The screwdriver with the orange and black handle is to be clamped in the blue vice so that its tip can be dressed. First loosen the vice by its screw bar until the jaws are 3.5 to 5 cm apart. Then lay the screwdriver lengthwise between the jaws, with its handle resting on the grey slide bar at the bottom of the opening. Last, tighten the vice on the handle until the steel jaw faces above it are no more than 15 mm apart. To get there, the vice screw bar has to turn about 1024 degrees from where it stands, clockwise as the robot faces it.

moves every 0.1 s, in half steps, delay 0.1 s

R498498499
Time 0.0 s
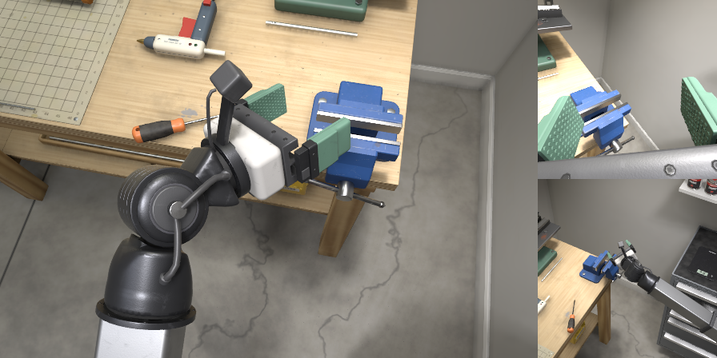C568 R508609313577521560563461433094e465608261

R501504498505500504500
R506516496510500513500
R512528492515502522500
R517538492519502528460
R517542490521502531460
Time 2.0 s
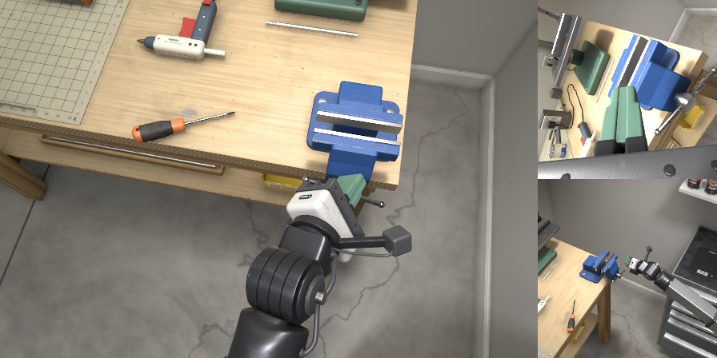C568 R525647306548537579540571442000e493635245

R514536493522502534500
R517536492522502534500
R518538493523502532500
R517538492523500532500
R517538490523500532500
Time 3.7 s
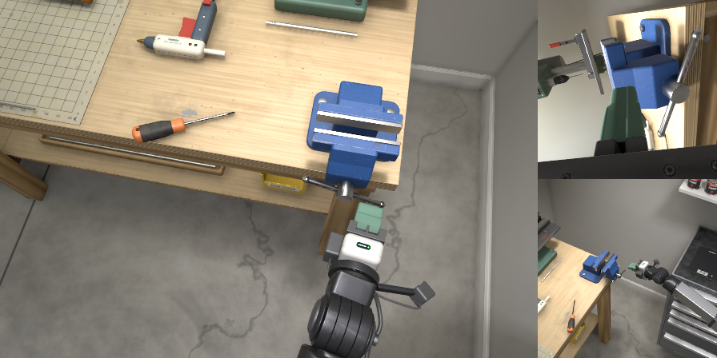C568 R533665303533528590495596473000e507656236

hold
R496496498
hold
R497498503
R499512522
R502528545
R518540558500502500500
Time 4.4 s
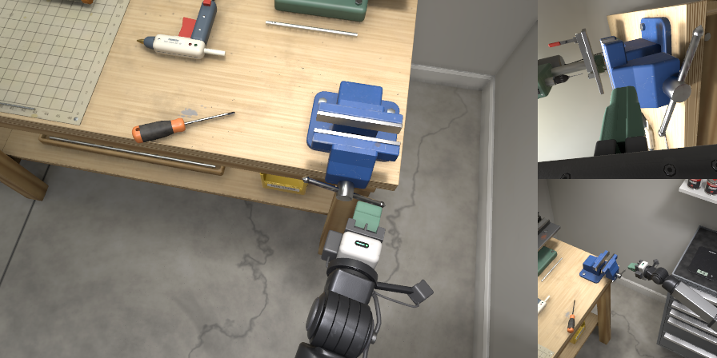C568 R533667305533528590495596473000e507658240

R538550558
R552566542
R551582522
R522596510
R483596508
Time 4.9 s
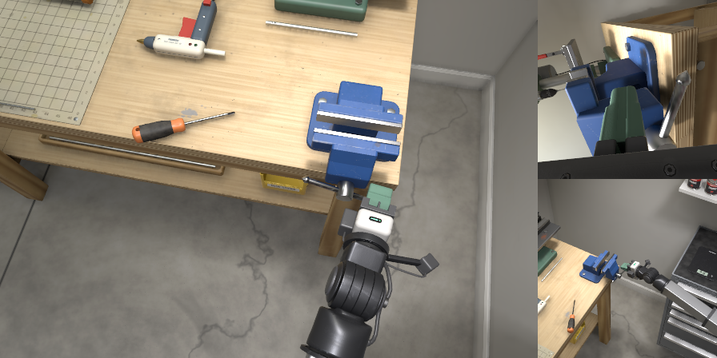C568 R544684316534527590494596473000e516675250

R441582511
R414574517497500501500
R395538520
R386506522
R387464525
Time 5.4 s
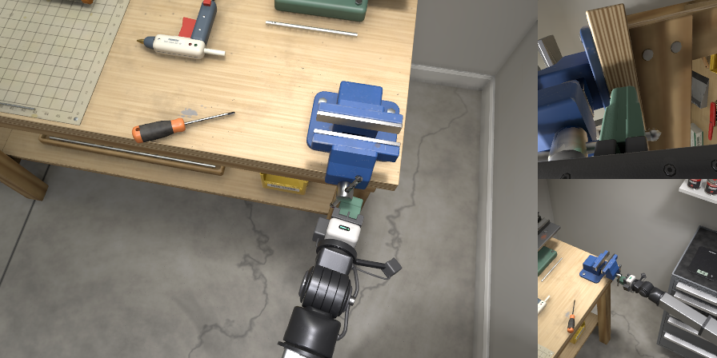C568 R527700319534527590493596473000e499687253

R406430520
R441404511
R474394504
R519392495
R555402489
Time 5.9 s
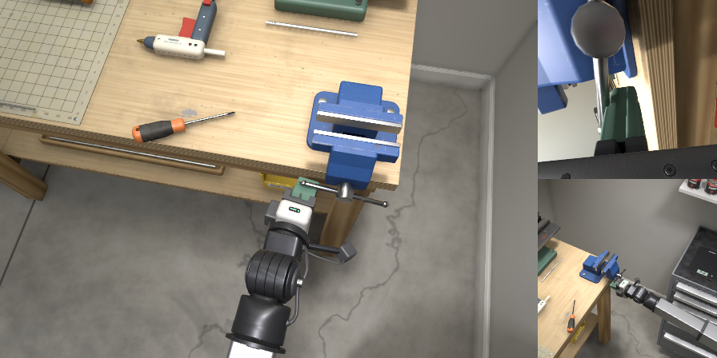C568 R513680322534528590493596472000e489668255

R585430480
R603460475
R608498473
R606528472
R585564476
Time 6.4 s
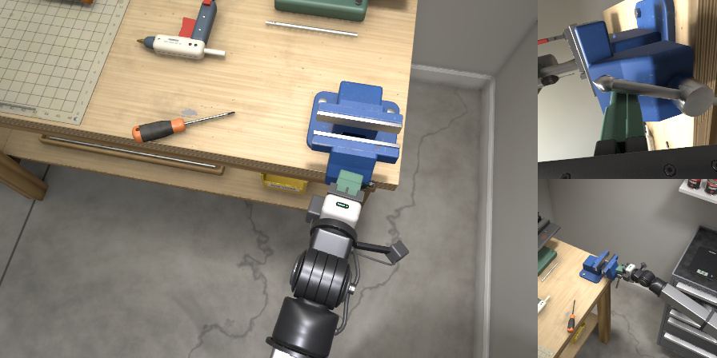C568 R533673318533528590493596473000e510663250

R555590483
R515604491
R497498503500500500510
R495498502500500500505
hold
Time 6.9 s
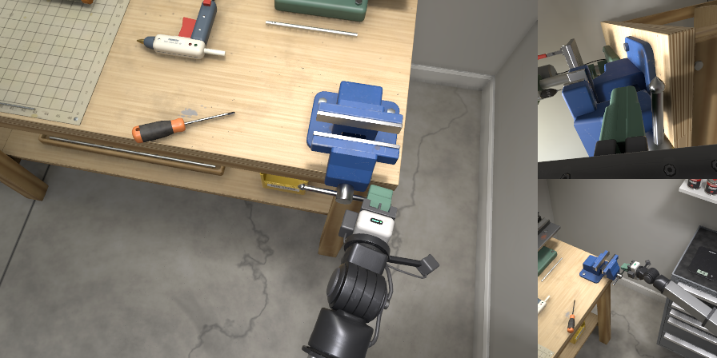C568 R541680316532527591493596473000e515669249

R498496499
hold
R500498500
R511510496
R521524492
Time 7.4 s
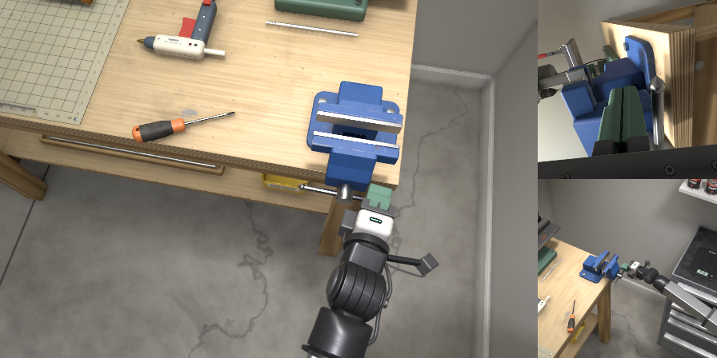C568 R542680316533527591493596473000e515670249

R521546492
R506564496498500499500
R483578499
R456572507
R432556512
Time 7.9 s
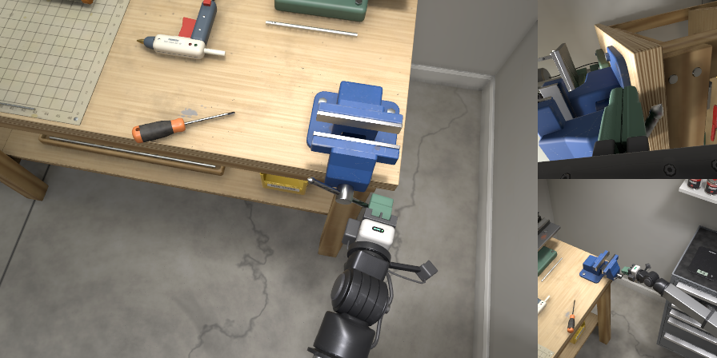C568 R542694315533527590493596473000e514683249

R419540517
R410520518
R404504520
R404480520
R411460518
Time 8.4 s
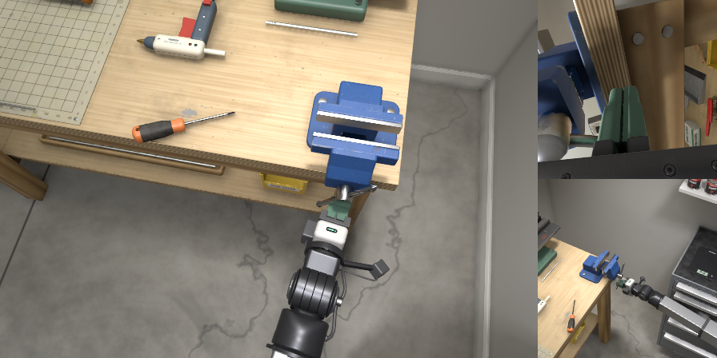C568 R523701319533528590493596473000e495687252

R428440515
R440428513
R472414505
R496408500
R525412493
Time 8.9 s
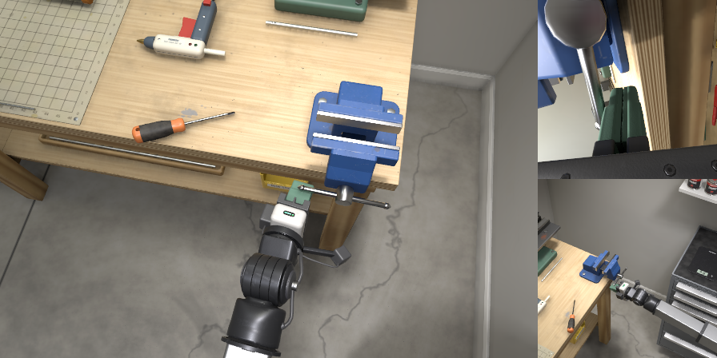C568 R509685322533528590493596472000e486671254

R547420492
R565436485
R577454483
R587476481
R589490480
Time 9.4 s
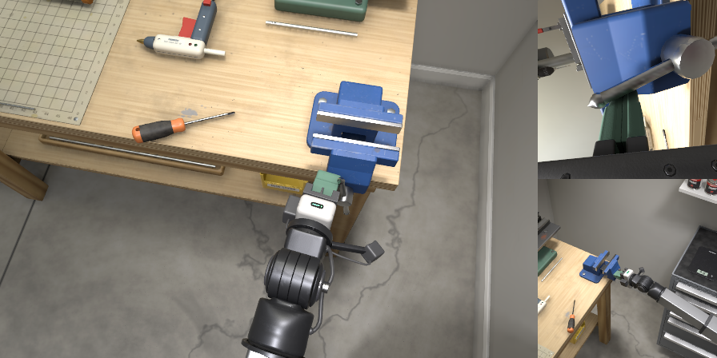C568 R523670319532528590493596472000e500660251

R591512476
R582532477
R568554479
R553568484
R538576488
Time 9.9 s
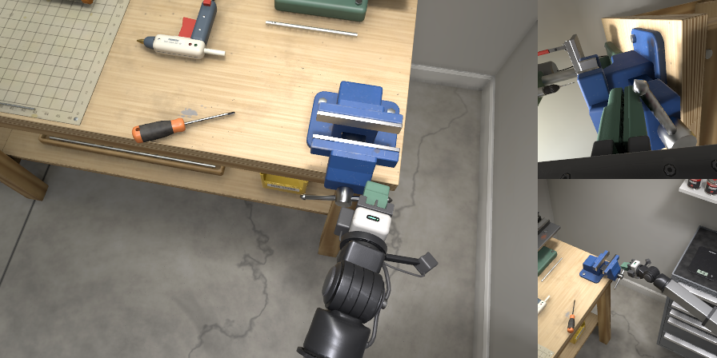C568 R543680314532528591493596473000e517669247

R506584496
R473586501
R451576507
R429560513
R415542515
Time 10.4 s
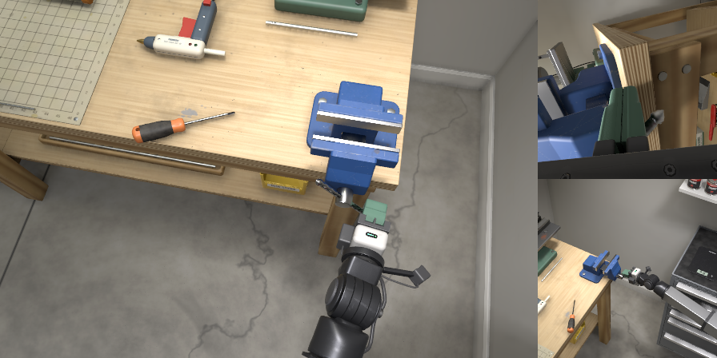C568 R539697314533527590494596473000e511685248

R407522519
R402504521
R404480521
R411460518
R428440515
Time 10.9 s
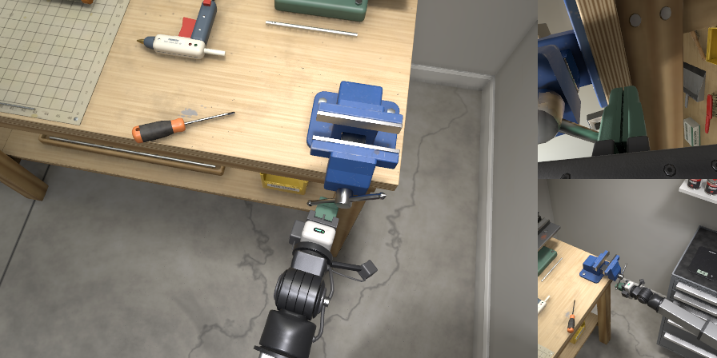C568 R516697319533528590494596473000e492684251

R441428511
R472414505
R496410500
R525414493
R548424490
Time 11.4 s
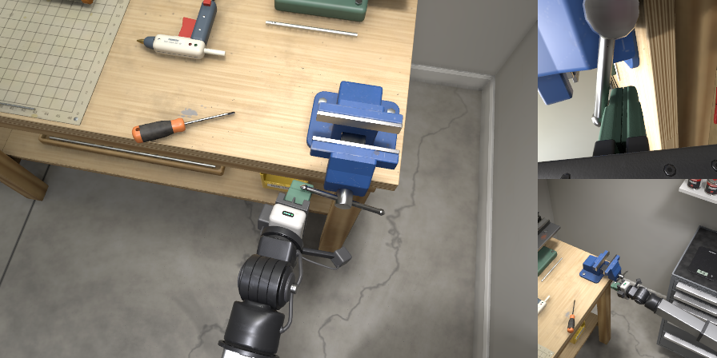C568 R511679320533528590493596472000e487667252

R567438486
R578456481
R577474472
R567486461
R541496446
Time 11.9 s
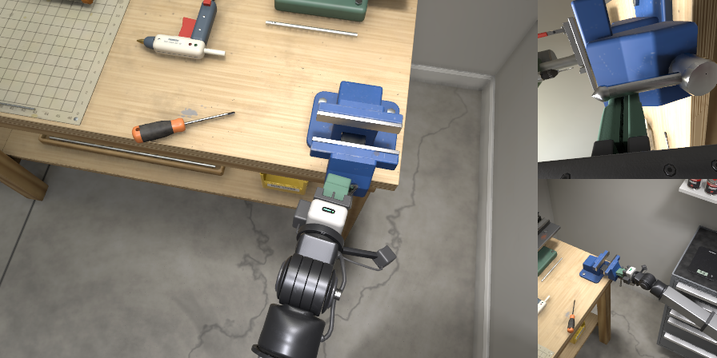C568 R526670316532528590493596473000e502659247

R515500441
R499500458
hold
R498498499
hold
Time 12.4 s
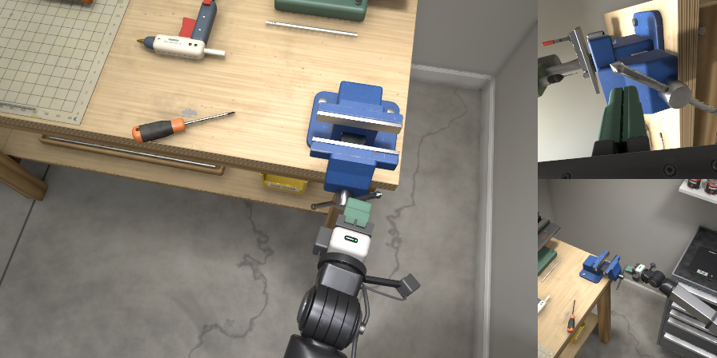C568 R530670306533528590494596473000e504660239

R493496501
R471494507493494501500
R446492514485488504500
R419490521477482508500
R402488525474478510540
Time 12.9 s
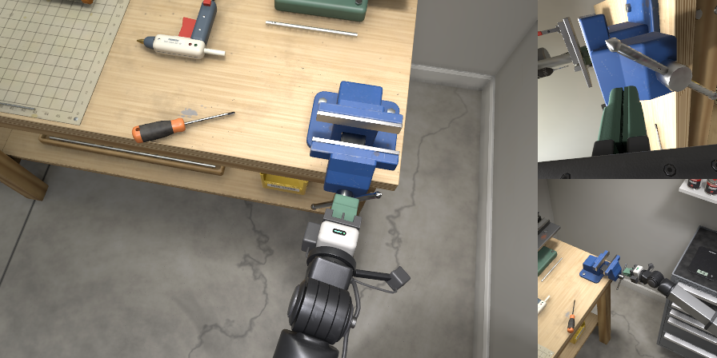C568 R521669309525537589493593463000e499655242

R394486528471476511500
R394486528469476511500
R400490531469476511500
R402490534469476511500
R413494541469476511500
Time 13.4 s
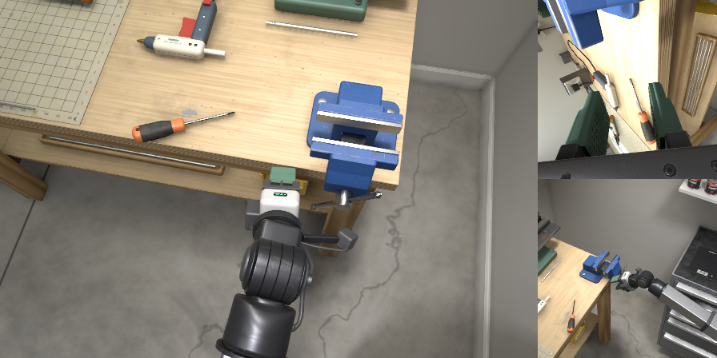C568 R495667316503561579495579439040e486642255

R419498546468476512500
R431502553468476512500
R438506558469476511500
R448510565471476511500
R457512569471476511500
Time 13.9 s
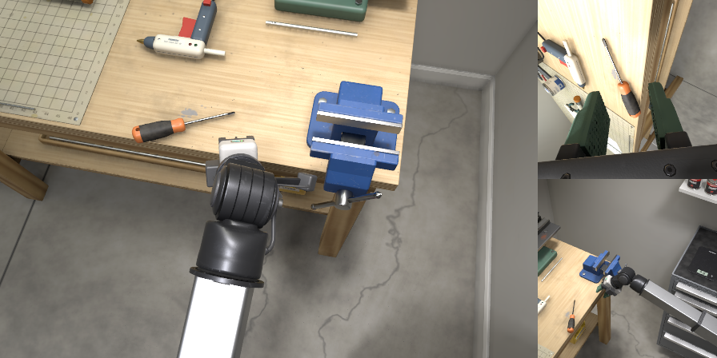C568 R477669332479580556504558418040e480635278

R467516577469476511500
R473520582469476511500
R482524588469476511500
R489524587471476511500
R494520574476482509500
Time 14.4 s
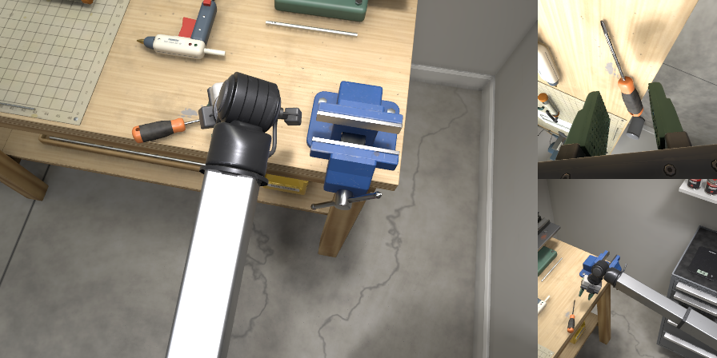C568 R472674351464588530517537409040e483636313

R497512553484488506500
R495506526492492503500
hold
hold
hold
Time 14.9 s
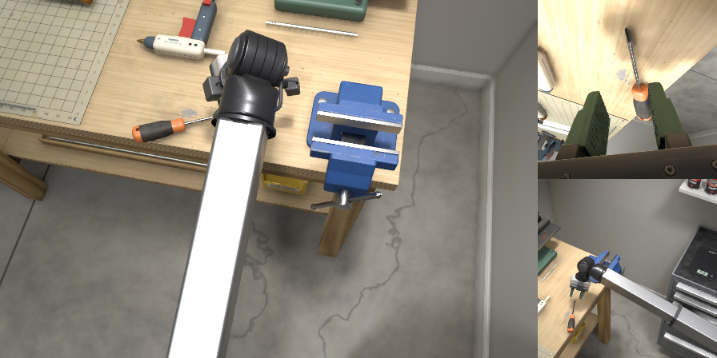C568 R471677359459589520522531408040e485637325

R500496500
hold
R500496500
R500496500
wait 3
R494508499492498503500
R488520503482496505500
R482532507475494507500
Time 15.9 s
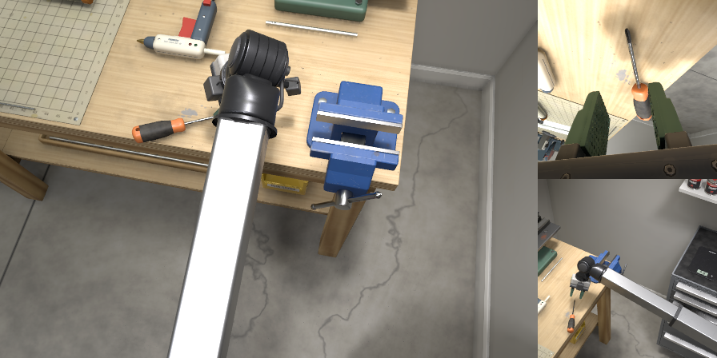C568 R471679359457589515523526406040e485639328

R479536508472492510490
R477540508472492510500
R480542506472492510500
R485540504480496506500
R492536503490498502500
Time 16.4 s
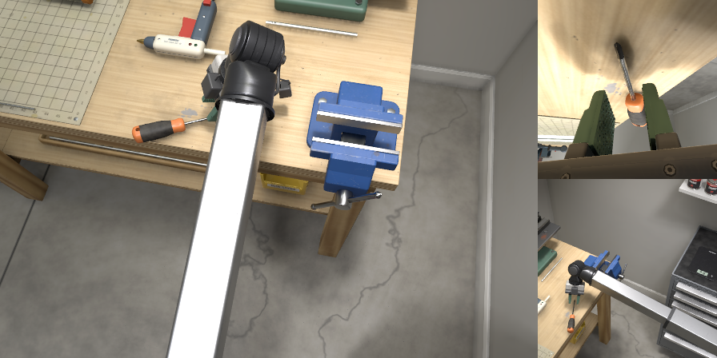C568 R467689361451587493527507404030e485650341

R496528500
R497520501
R497508501
R497504501500500500500
R497504501500500500470
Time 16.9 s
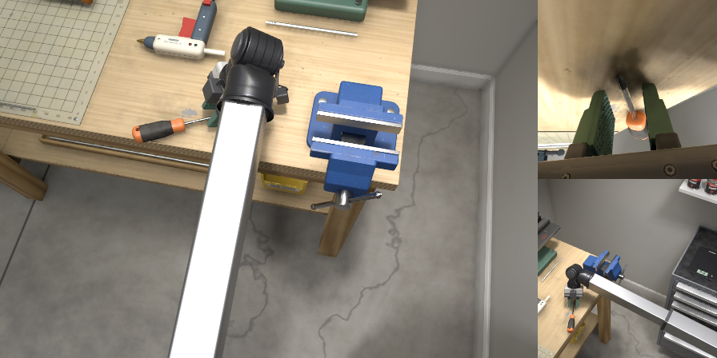C568 R466694361451586490527505404030e484654342

hold
hold
hold
hold
hold
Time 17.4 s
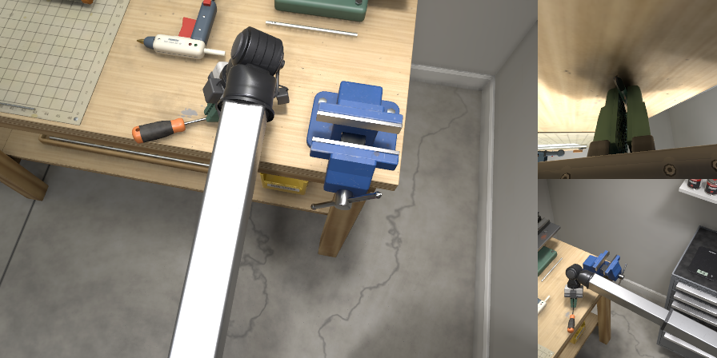C568 R466694361451586490527505404005e484654342

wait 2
R496478500
R496450500
R496420498502504501500
R498406499502506501500
R500394500502510501500
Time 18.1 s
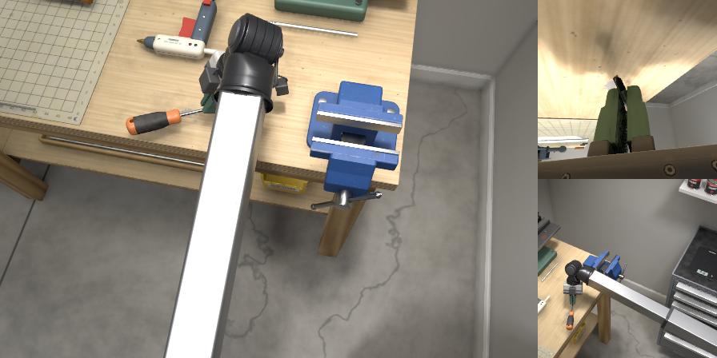C568 R466681361450586492525506403005e484642341

R504390500502512501500
R523394492502516501500
R547408483502516501500
R573432473502518501500
R589458466502516501500
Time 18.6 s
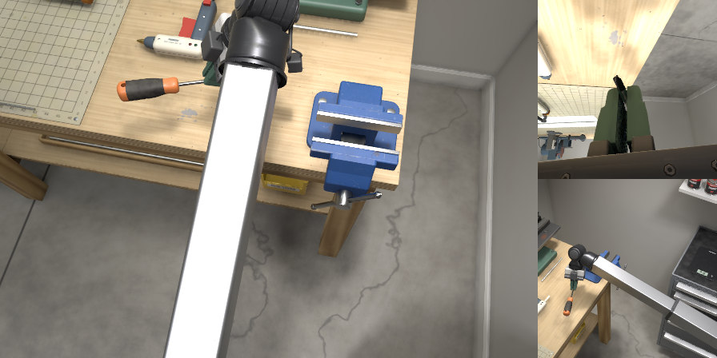C568 R475657359450586500512507401005e493621335

R597480463502516501500
R602492461502514501500
R602500461503514499500
R604502462503514499500
R602504461502514501500
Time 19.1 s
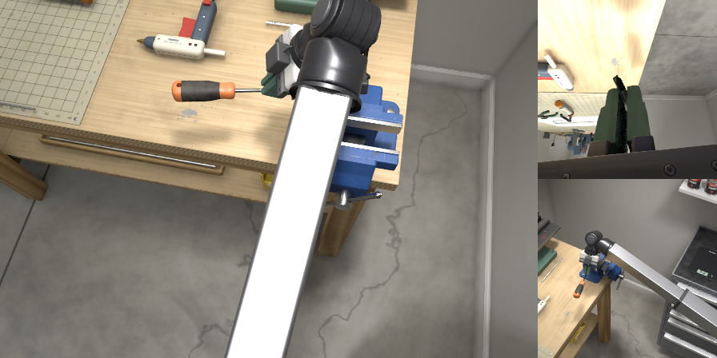C568 R501656349450586508499509400005e516619322

R602504461502512501500
R602504461503512499500
R601502463503514499500
R604502462500514500500
R602502461500514500500
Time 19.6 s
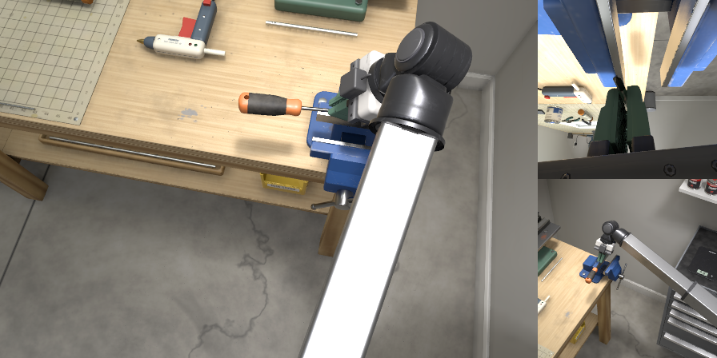C568 R528658340451586516487511401005e541621310

R601502463502512501500
R597502463503512499500
R576500470503510499500
R555498478500508500500
R526498490500504500500
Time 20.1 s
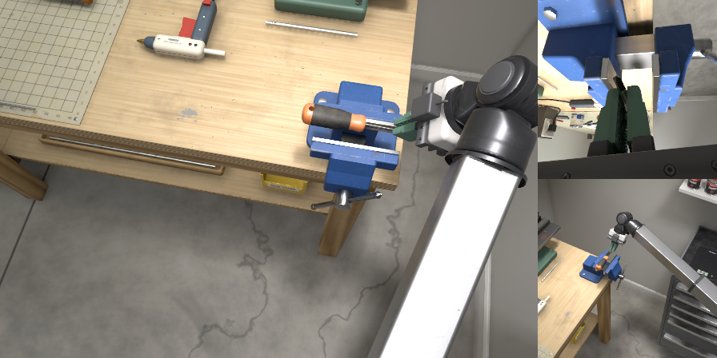C568 R550659332453586521478512403005e560622300

hold
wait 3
R498496499
hold
R496496498
hold
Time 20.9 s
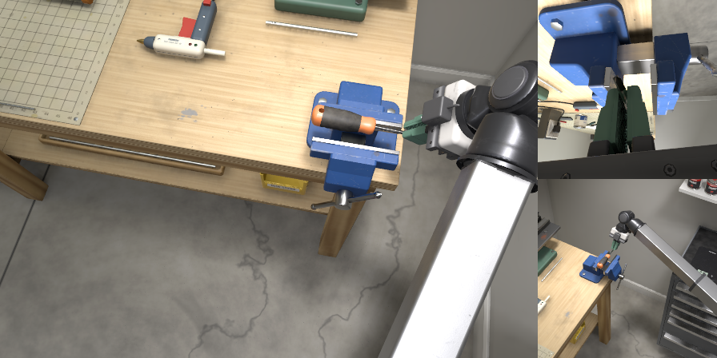C568 R551659331454586521477512403005e561623300

hold
hold
R503518499
R507540499500498500500
R507554499500496500500
R504554502500494500500
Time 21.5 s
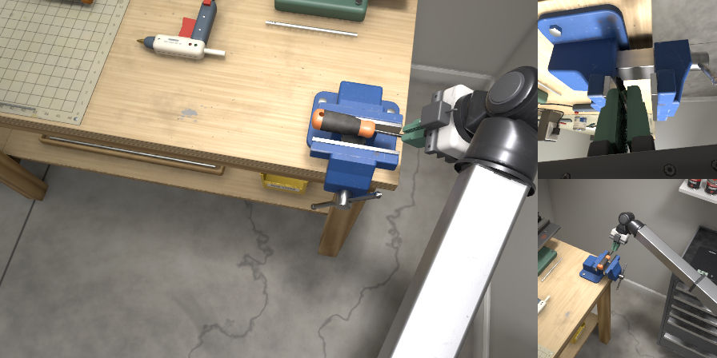C568 R552665331453586521478512403005e562629300

R497552501500492500500
R496546500500492500500
R491532500500490500500
R490522502500488500500
R491510500502488501500
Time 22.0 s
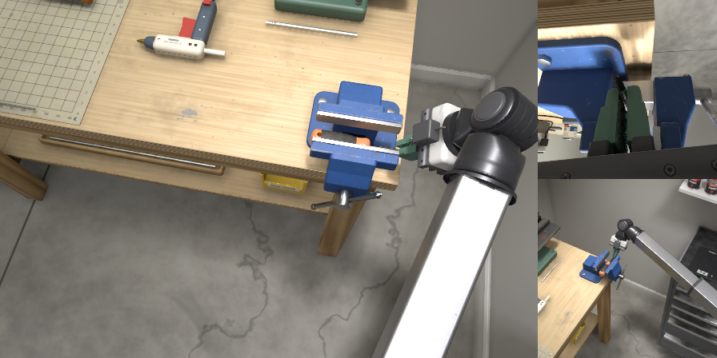C568 R552677332452586517486512402005e562639302

R494504499500490500510
R496498498500494500507
hold
hold
hold
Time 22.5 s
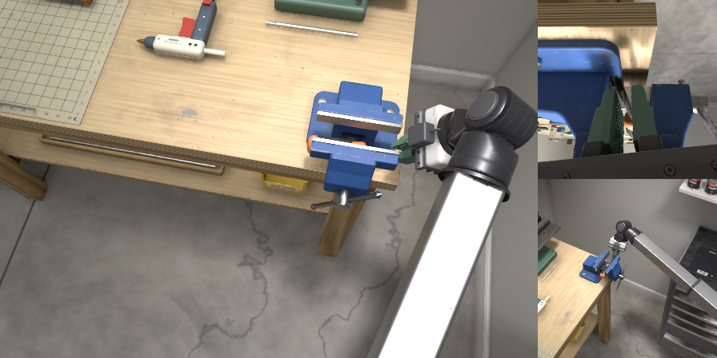C568 R551678332451586515491512401012e562640303

hold
R510478498
R519456495
R525430493
R519418491503502499500
R505426478512506492500
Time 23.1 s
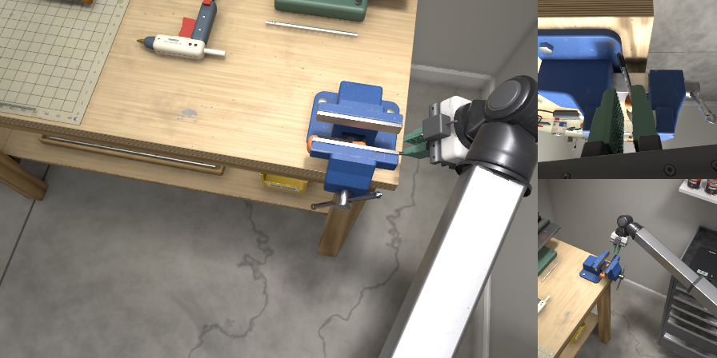C568 R556664330452586517491514401012e566629302

R489448465522512484500
R477474457530516480500
R475484457531516479488
R475490457531516479500
R476490459531516479500
